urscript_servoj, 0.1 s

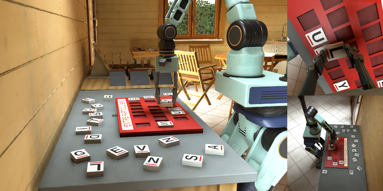R joints 76 28 49 140 -46 29 -71, 292 -159 64, 0 1 -100, 99 -13 0, 53. Torso joints 370. Base. Camera 531 994 359, -12 -97 -23, -99 12 0
servoj([1.3224, 0.4939, 0.8472, 2.4393, -0.8031, 0.5070, -1.2394])
rq_move(158)
set_torso([0.370])
set_base([0.000, 0.000, 0.0000])

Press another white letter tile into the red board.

servoj([1.4765, 0.5115, 0.8518, 2.4409, -0.8408, 0.5131, -1.4600])
rq_move(174)
set_torso([0.371])
